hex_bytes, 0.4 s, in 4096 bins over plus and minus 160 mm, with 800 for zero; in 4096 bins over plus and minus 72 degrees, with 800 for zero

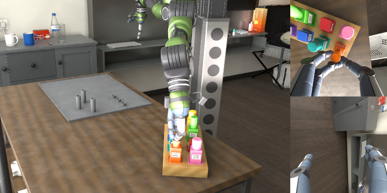R -66 349 2175, -33 77 54, -40 -63 66, 126, tips 0 -75 146, 12 74 147, -12 74 147. L 102 453 848, -1 99 11, 18 11 -98, 1, tips 0 9 142, 12 -22 148, -12 4 139. Base. Camera 574, 1 36 93, 100 -2 0

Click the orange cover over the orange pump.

8068008008008008000008008008008008008008008008007C68238408478B17ECFFF8007CF7E68008327D98008217ED800800800
